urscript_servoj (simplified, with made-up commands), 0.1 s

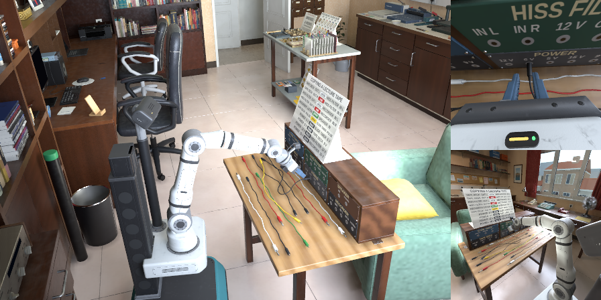R joints -7 10 99 7 30 -10, 668 89 821, 63 14 -76, 21 -98 -1, 24. Torso joints 124. Camera 257 -1567 1862, 3 88 -47, 100 -7 -7
servoj([-0.1223, 0.1814, 1.7347, 0.1247, 0.5238, -0.1706])
rq_move(199)
set_torso([0.124])

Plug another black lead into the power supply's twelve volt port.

servoj([-0.1440, 0.1255, 1.7632, 0.2569, 0.5728, -0.3701])
